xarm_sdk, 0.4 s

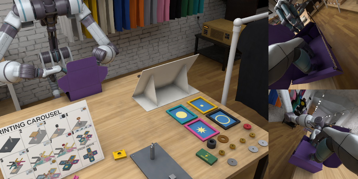R 618 -122 121, 2 49 -87, 4 87 49, 35, tips 22 30 153, 30 87 155, 6 84 154. L 645 25 23, 17 1 -99, -11 99 -1, 31, tips 21 -33 152, 29 -84 153, 6 -85 154. Base. Camera 2092 -444 907, -74 43 -52, 52 85 -4
right.set_servo_cartesian([618.0, -122.0, 120.6, 151.0, -0.1, 177.6])
right.set_gripper_position(252)
right.move_thumb(22.1, 30.1, 153.1)
right.move_index(29.9, 87.2, 155.1)
right.move_middle(6.0, 84.3, 154.2)
left.set_servo_cartesian([645.1, 24.8, 23.2, -179.4, 9.7, -173.4])
left.set_gripper_position(223)
left.move_thumb(20.5, -32.7, 152.3)
left.move_index(29.1, -83.6, 152.9)
left.move_middle(5.9, -85.2, 153.6)
base.move(0.0, 0.0, 0.0)

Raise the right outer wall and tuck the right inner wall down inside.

right.set_servo_cartesian([620.6, -131.3, 88.4, 156.5, -0.2, 177.7])
right.set_gripper_position(260)
right.move_thumb(21.5, 30.0, 153.1)
right.move_index(29.9, 85.3, 154.2)
right.move_middle(6.0, 88.0, 154.9)
left.set_servo_cartesian([645.5, 27.8, 6.3, -180.8, 9.5, -173.6])
left.set_gripper_position(213)
left.move_thumb(21.6, -33.7, 152.3)
left.move_index(30.2, -83.6, 153.9)
left.move_middle(5.9, -85.0, 154.0)
